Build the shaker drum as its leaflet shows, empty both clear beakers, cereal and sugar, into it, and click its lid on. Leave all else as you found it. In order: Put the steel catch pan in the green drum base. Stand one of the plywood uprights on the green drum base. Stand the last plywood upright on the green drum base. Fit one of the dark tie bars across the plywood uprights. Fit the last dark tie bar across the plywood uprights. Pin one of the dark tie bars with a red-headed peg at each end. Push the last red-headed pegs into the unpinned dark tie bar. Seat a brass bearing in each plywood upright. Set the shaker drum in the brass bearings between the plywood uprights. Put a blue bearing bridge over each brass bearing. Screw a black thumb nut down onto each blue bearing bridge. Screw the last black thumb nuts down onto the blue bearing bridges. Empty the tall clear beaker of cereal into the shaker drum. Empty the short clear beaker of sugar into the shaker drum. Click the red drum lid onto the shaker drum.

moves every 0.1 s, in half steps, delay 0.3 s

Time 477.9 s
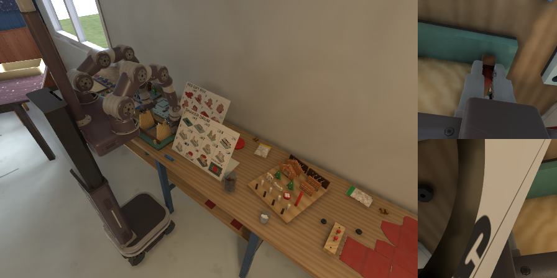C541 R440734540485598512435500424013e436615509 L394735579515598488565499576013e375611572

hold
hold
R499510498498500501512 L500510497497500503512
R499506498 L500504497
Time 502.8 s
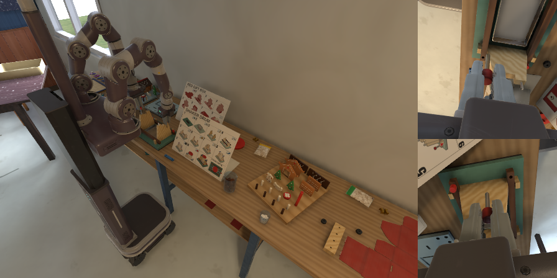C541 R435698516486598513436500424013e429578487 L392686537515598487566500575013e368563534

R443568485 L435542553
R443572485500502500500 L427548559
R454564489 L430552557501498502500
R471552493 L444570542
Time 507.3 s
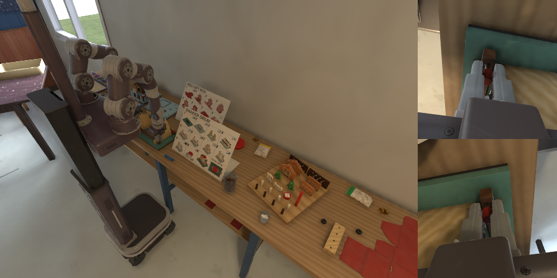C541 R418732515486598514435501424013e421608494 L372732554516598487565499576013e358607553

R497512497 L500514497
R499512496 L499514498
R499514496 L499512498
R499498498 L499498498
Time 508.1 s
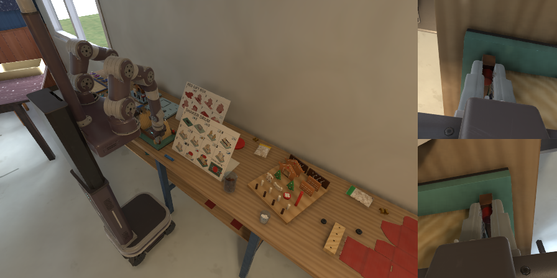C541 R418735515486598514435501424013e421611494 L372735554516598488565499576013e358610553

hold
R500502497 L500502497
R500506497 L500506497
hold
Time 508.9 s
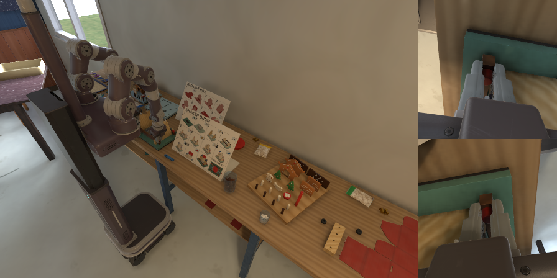C541 R418735515486598514435502424013e422611494 L372735554516598488565499576013e358610554

L500516497
hold
hold
R500510497497500500512 L500510497498500501512
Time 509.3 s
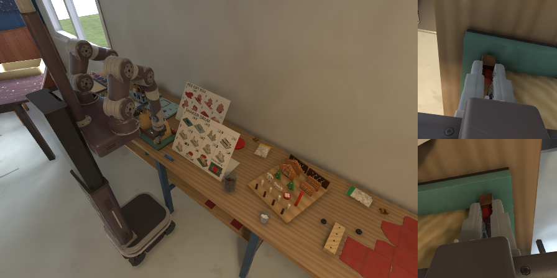C541 R418735515486598515435502424013e422611494 L372735554516598488565499576013e358610554

R500504497 L500504497
L500502497
hold
R497496497
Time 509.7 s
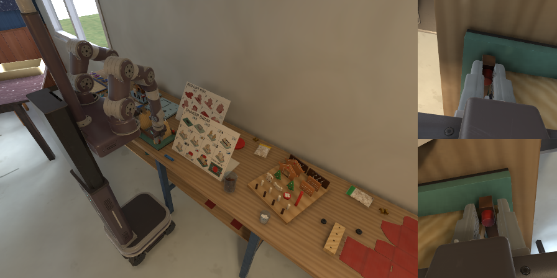C541 R418735514486598513435501424025e422611494 L372736554515598487565500576025e359610554

hold
hold
hold
hold
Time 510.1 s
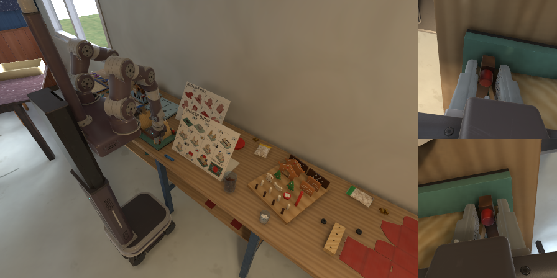C541 R418735514486598513435501424025e422611494 L372736554515598487565500576025e359610554

hold
R502482496 L497480500
R504460492 L493456504
R508440485 L492430506
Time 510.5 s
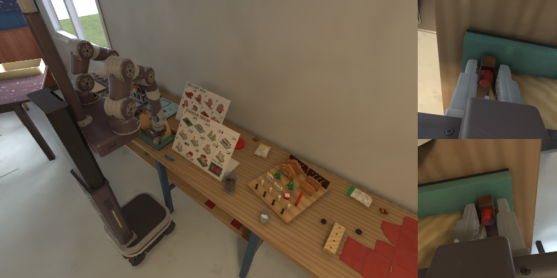C541 R418735515486598513435501424025e422611494 L372736554515598487565500576025e359610554

R514426473e514428486 L493412504
R519428455 L498402504
R521440438 L507402505501500502500
R518450435 L519402507502498506500
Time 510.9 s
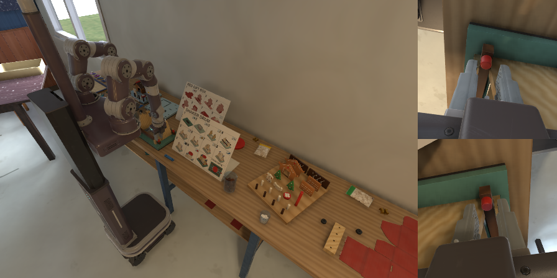C541 R420723511486598514435501424025e423599491 L371721556516598488565499576025e357596554

R515460443 L530406514505498509500
R512472456 L540408519506498510500
R508482472 L544412521506498510500
R504490486 L545414522506498510500e507434455
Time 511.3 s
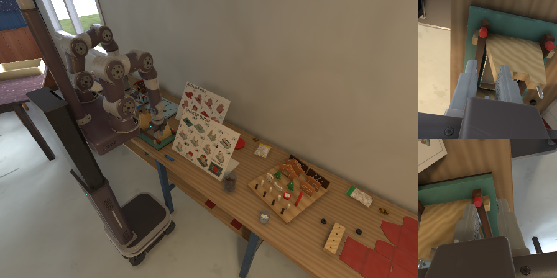C541 R424711499486598514435501424025e426587481 L375700558512599491564499577025e360575552

L542414522506498510500e487450438
L532418523508498512500
L528428518508498509500
L522448513505498506500
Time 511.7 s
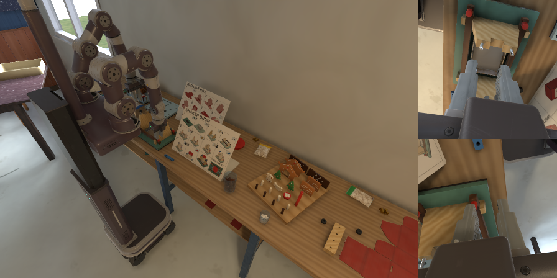C541 R425709496486598513435501424025e427585478 L384681563505600496563500577025e363560544

L516466510
L510484505501500502500
hold
L499498498
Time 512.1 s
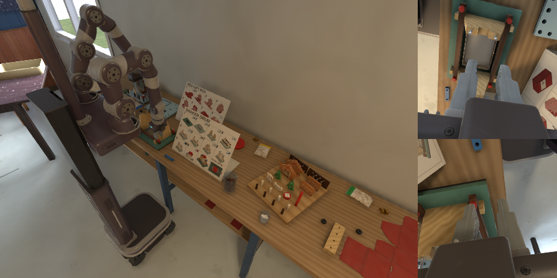C541 R425709495486598513435501424025e427585479 L389670566500600500562500578025e361556538

hold
hold
hold
B500497500
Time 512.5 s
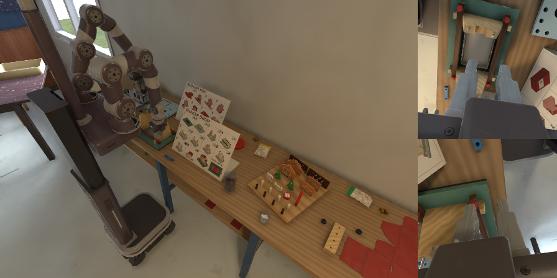C541 R425709495486598513435501424025e427585479 L390669566500600500562500578025e361555537

B500489500
B500477499
B500466499
B500456499
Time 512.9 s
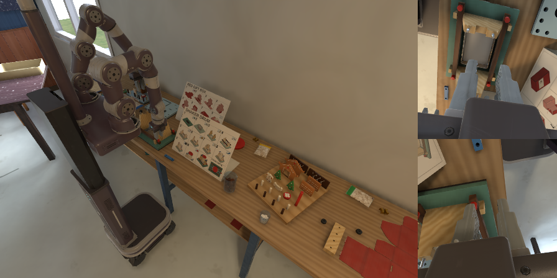C541 R426709495486598513435501424025e428585477 L390669566500600500562500578025e362555536

B500447499
B500440498
B500437498
B500435498
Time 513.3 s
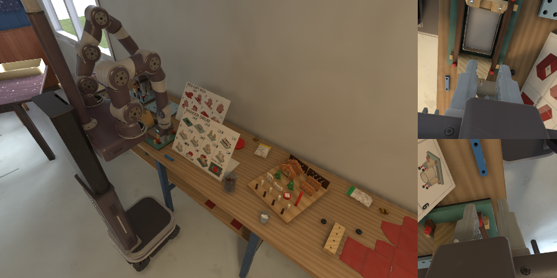C541 R441709482486598513435501424025e443585465 L406669553500600500563500578025e377555524

B500436499
B499441499
B499446498
B500453498
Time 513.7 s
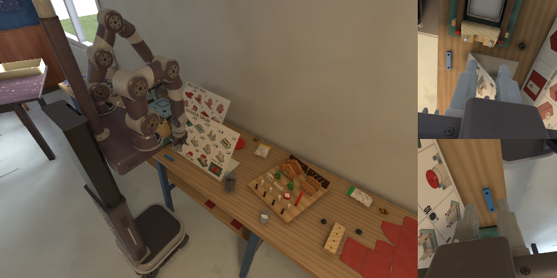C541 R462709463486598513434501425025e464585447 L428669534500600500563500578025e398555506

B500461499
B500473500
B500486500
B501494500
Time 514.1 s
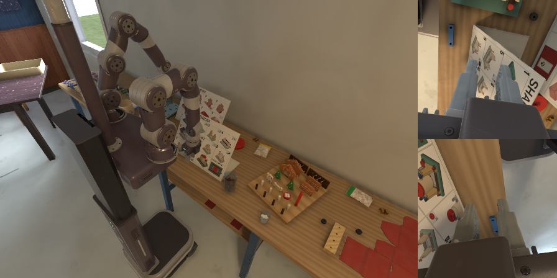C541 R479709449486598514434501425025e479585432 L444668520500600500563500577025e414555492

B505493500
B510485499
B516476499
R513502494501500502500 B522467500
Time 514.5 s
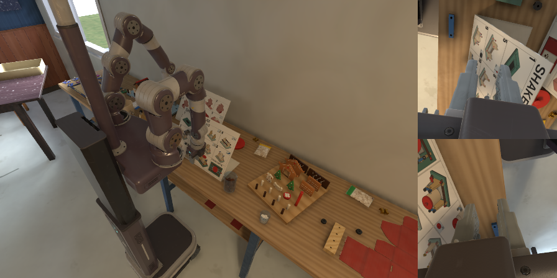C541 R481709447486598513434501425025e484585430 L447669518500600500563500577025e418555490

B526460500
B530454499
B533450499
B535447499
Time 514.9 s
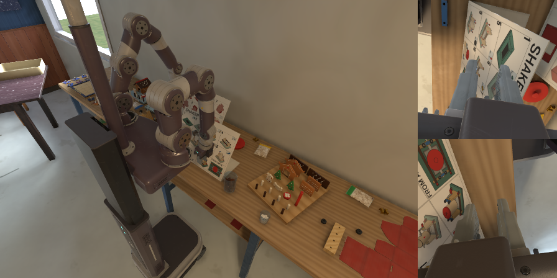C541 R495709444486598514434501425025e494585428 L461668516500600500563500577025e429555488

B536445499
B536445499
B536445499
B535448499
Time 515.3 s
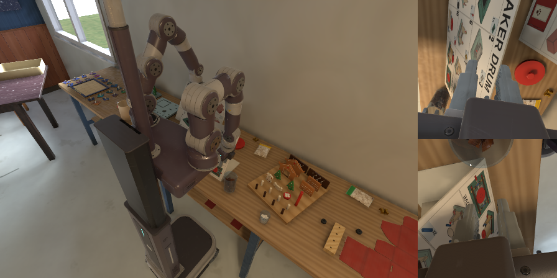C541 R526709440486598514434501425025e527585423 L491669512500600500564500577025e462555484

B532451499
B529456500
B524463500
B520469500
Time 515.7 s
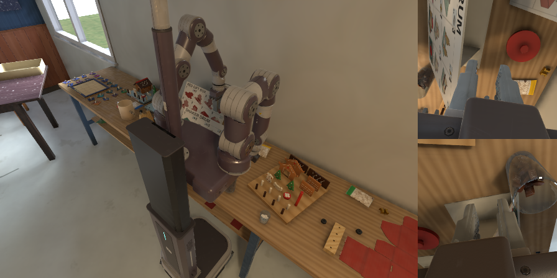C541 R554709436486598514433501425025e555585419 L520669508500600500564500577025e490555480

B515477499
B510486499
hold
hold
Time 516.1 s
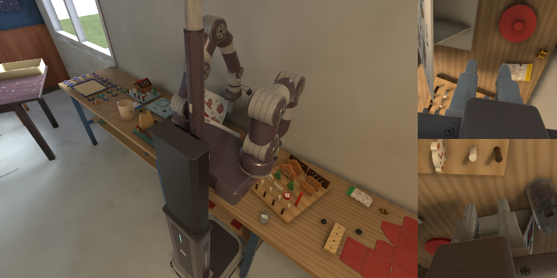C541 R570709434486598514433501425025e571584417 L537668505500600500564500577025e506555477

hold
hold
hold
hold
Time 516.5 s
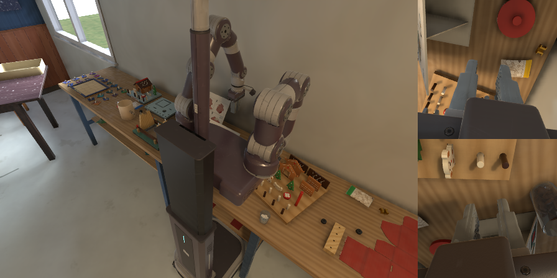C541 R571709434486598514433501425025e572584416 L538669505500600500564500577025e508555477

L511514504500502500503
L521532511500504500509
L533552522500504500500
L544566528500506500506
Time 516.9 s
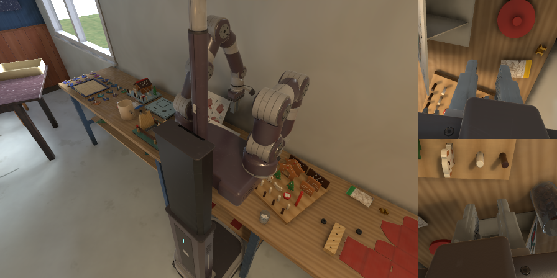C541 R572709434486598514433501425025e573585417 L539670506500600500565500576028e509556478

L551574530501508499500
L551576530501508499507
L552578529501508499500
L552578529501508499506
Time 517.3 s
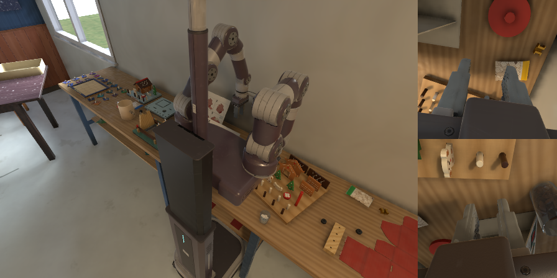C541 R571709434486598514433501425025e572585417 L548684512499600500568501573040e521568487

L552578531501508499500
L550576533501508499506
L552578531500508497500
L552576531500508497507
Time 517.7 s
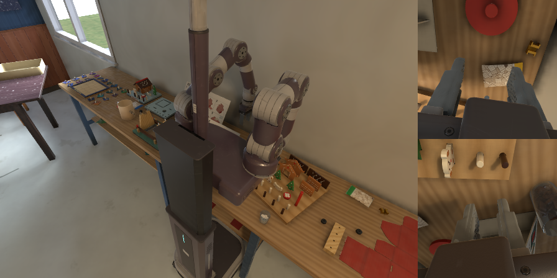C541 R571709434486598514433501425025e572585416 L560701519499600500572501569053e532585495

L552578531503508497500
L552576531503508497500
L545568527
L537560523501504499500
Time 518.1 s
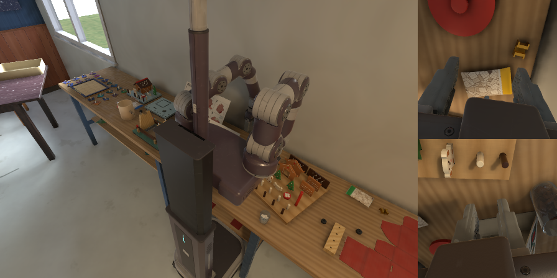C541 R571709434486598514433501425025e572585416 L571718526499600499576501565066e539606499

L523546517
L513528512501500499503
L505512506
hold
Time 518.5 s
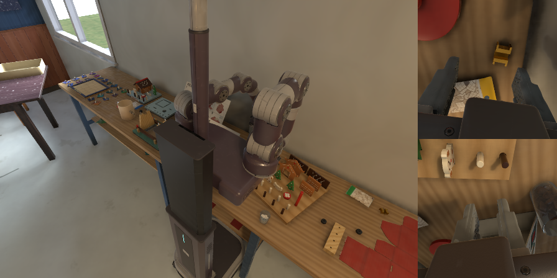C541 R571709434486598514433501425025e572585416 L580732531498600500578501563066e541626500

hold
L499498499
hold
hold
hold
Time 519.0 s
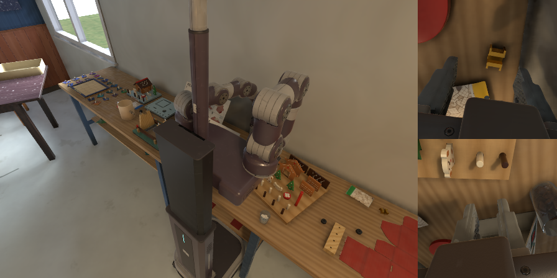C541 R571709434486598514433501425025e572585416 L581734532499600500578501563069e541629500

hold
L497498500
L496498501
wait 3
L499516496500500497500
L501536492
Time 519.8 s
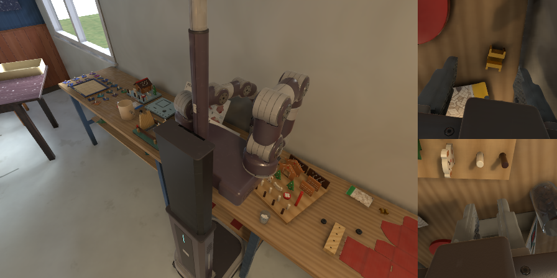C541 R571709434486598514433501425025e572585416 L580734532499600500578501563069e541629500

L499548493
L500550497
L499540499
L499526499
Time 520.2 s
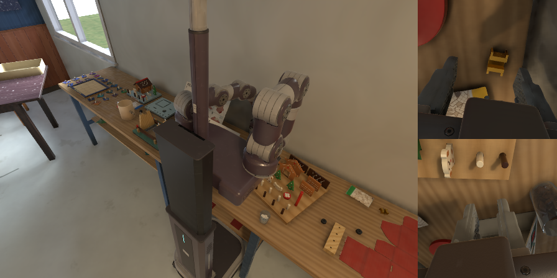C541 R571709434486598514433501425025e572585416 L581741531500600500578500563069e541636500

L499512499
hold
hold
L499498499501500499460
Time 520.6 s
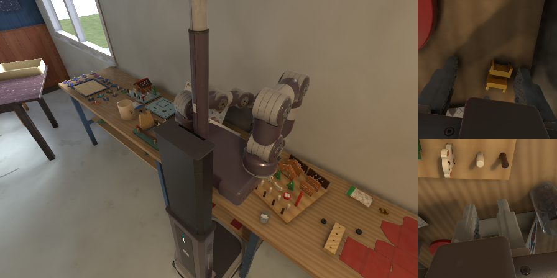C541 R571709434486598514433501425025e572585416 L581747531500600500578500563069e540644498

L499498499501500499460
L499498499500500500460
L496498498500500500461
hold
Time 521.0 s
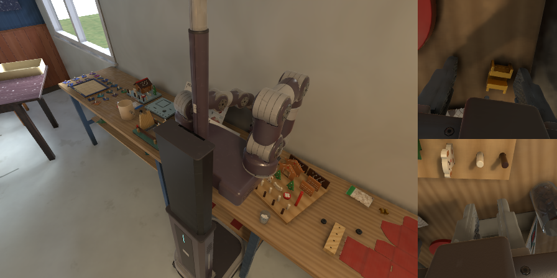C541 R571709434486598514433501425025e572585416 L581747531501600501578499563039e540644498

L499496499
hold
hold
hold
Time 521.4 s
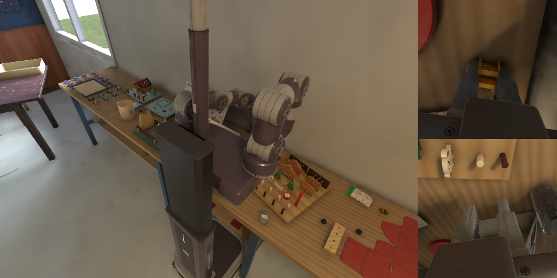C541 R571709434486598514433501425025e572585416 L581747531501600501578499563023e540643499

hold
L488484492
L478466485
L472436487
L471414494499500501500
L473404500
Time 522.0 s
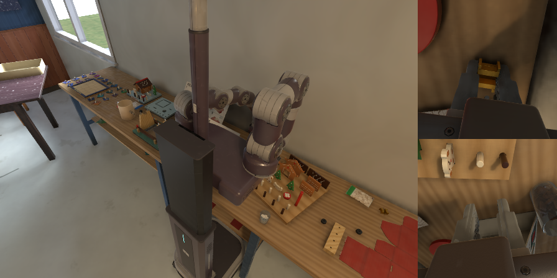C541 R571709434486598514433501425025e572585416 L579744530501600501578499563023e541636499

L474400501
L474400501
L474398501
L474398501
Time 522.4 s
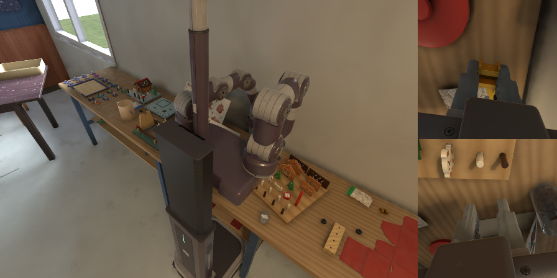C541 R571709434486598514433501425025e572585416 L573725529501600501578499563023e539613501

L474398504
L474400504
L474398501
L474400501
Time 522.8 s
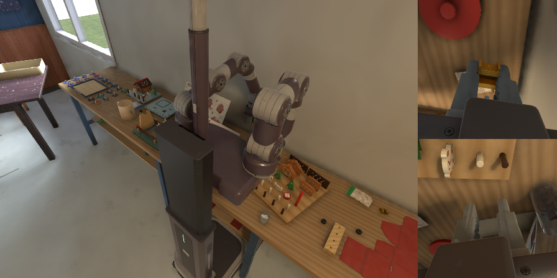C541 R571709434486598514433501425025e572585417 L568703530501600501578499563023e533593499

L476400503
L477408501
L479422500
L486442502
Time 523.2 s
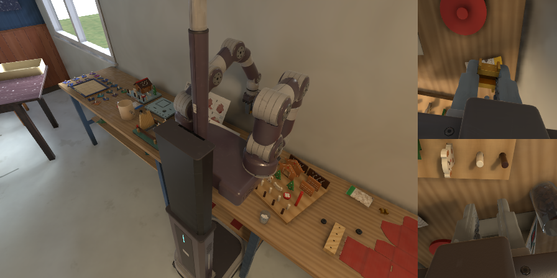C541 R571709434486598514433501425025e572585417 L563684531501600501578499563023e527581496

L490464501
L494480500
hold
hold
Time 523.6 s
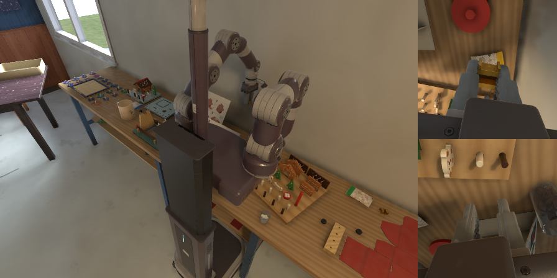C541 R571709434486598514433501425025e572585417 L560669531501600500578499563023e520570492

hold
B496500500
B486500501
B473500502
B459500502
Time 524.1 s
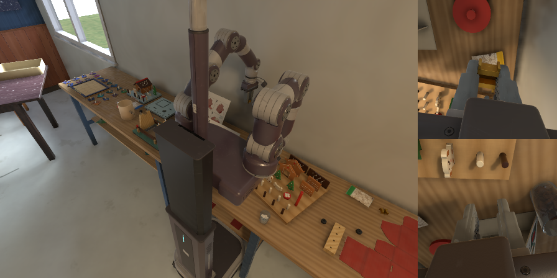C541 R571709434486598514433501425025e572585416 L559668531500600500578500563023e520570491

L491492489 B449499501
B443498501
B441498502
B443499503
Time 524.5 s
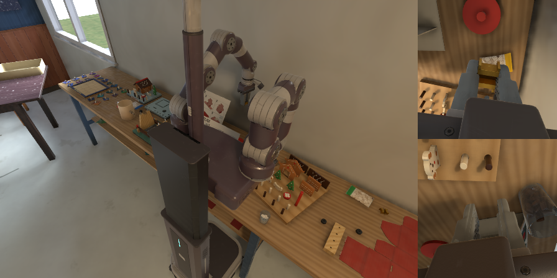C541 R562709425486598513434501425025e561584404 L550669522500600500577500563023e508569478

B451500503
B461500503
B473500502
B488500501
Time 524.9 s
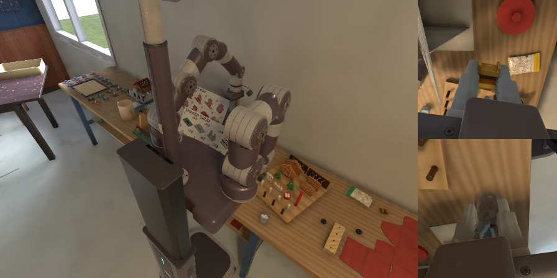C541 R546709404486598514434501425025e546585386 L533668501500600501577499564023e492570460

B498497500
B501490500
B501482500
B500473500
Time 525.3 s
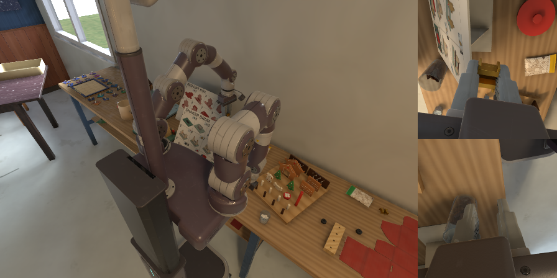C541 R538709397486598514435502424025e541585381 L525668494501600501577499564023e487570455

B500465500
B500458500
B500451500
B500446500
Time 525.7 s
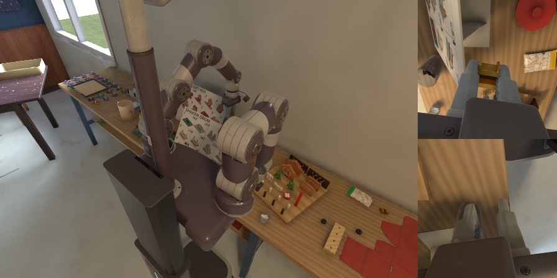C541 R547709393486598513435501424025e550585373 L533669490500600500577500564023e496570447

B500441499
B500437499
B500434500
B500432500
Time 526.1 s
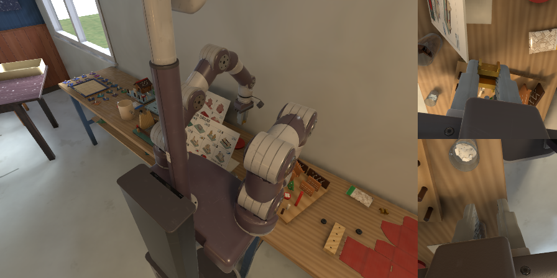C541 R563709378486598513435501424025e568585358 L550669475500600500577500564023e514570432

B500430500
B500430499
B500431499
B500433500
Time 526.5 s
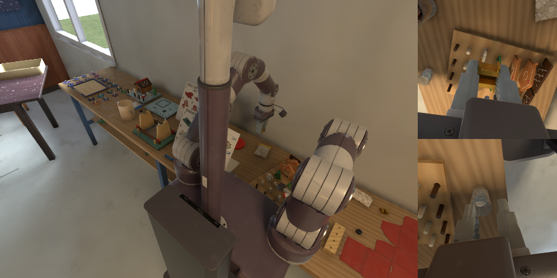C541 R583709361486598514434501424025e584585344 L570669458500600500577499564023e531570418

B500435500
B500441500
B500446499
B500452499
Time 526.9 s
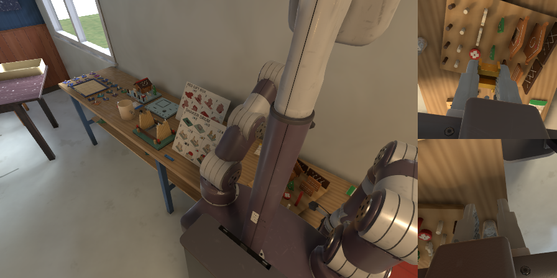C541 R606709341486598514434501425025e607585324 L593669438500600500577500564023e554570398

B500457500
B500464500
B500472500
B500481500
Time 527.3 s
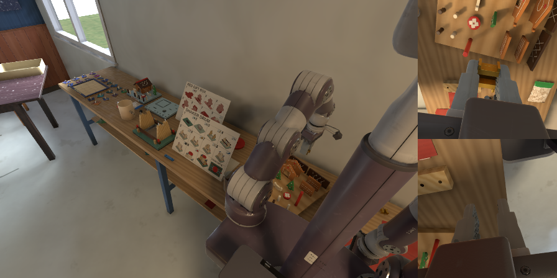C541 R627709323486598514434501425025e629585305 L614668421500600500577500564023e576570379

B500489500
B502496500
B510500500
B523501500
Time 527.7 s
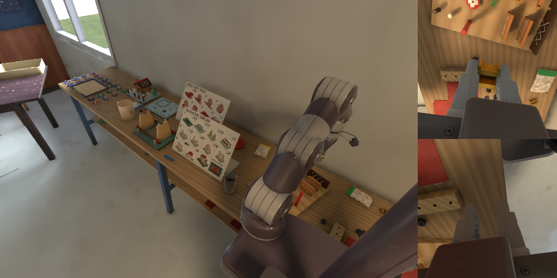C541 R635709316486598514434501425025e636585299 L622668413500600501577500564023e583570373

B536500500
B545500500
B551500500
B554500500
